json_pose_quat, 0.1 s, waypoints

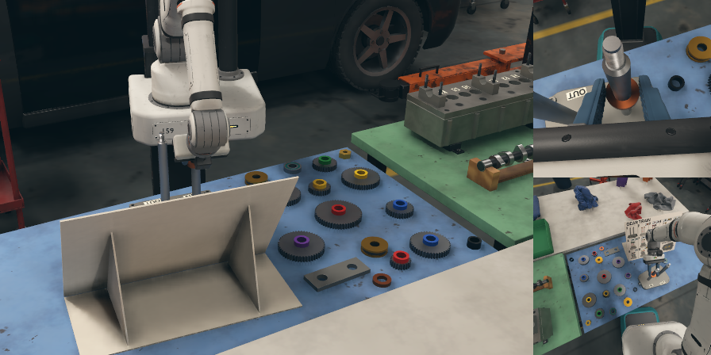R 440 0 153, -75 -5 -66, -7 100 0, 36. Base. Camera 1887 -137 902, -86 18 -48, 19 98 2
{"arm": {"position": [0.440, 0.000, 0.153], "rotation": [0.411, 0.030, -0.911, 0.015], "gripper": 0.036}, "base": [0.000, 0.000, 0.000]}

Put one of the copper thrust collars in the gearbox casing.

{"arm": {"position": [0.441, 0.000, 0.113], "rotation": [0.409, 0.027, -0.912, 0.014], "gripper": 0.021}, "base": [-0.001, 0.000, 0.001]}
